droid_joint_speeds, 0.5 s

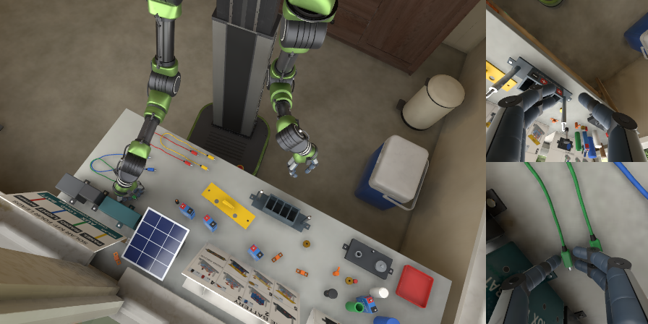R joints -4 13 76 -23 -55 -137, 611 -213 775, 3 6 -100, -86 50 0, 18, tips 0 -17 144, 12 17 145, -12 18 146. L joints 20 -18 135 -46 -105 -92, 321 400 941, 21 16 -97, -49 87 3, 34, tips 0 26 146, 12 -25 147, -12 -25 147. Torso joints 657. Base. Camera 843 241 2175, -36 -5 -93, -33 94 8

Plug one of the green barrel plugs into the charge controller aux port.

[0.00, 0.01, 0.01, 0.01, -0.01, -0.02, 0.75, 0.000, -0.007, 0.003, 0.000, 0.011, 0.004, 0.000, 0.000, 0.000, 0.00, 0.00, 0.00, 0.00, 0.00, 0.00, 0.73, 0.000, 0.000, 0.000, 0.000, 0.000, 0.000, 0.000, 0.000, 0.000, 0.000, 0.000, 0.000, 0.000]
